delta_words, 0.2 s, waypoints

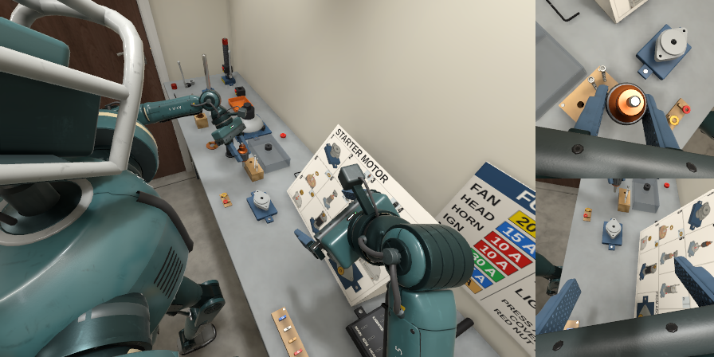R 118 360 262, -22 66 72, 76 -34 55, 110. L -70 550 652, 48 82 -30, -54 0 -84, 39. Base. Camera 673, 2 71 70, 100 -3 0

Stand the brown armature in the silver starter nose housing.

R right 0 L right 31 down 3 near 69 ccw 3 close 39 B500500500
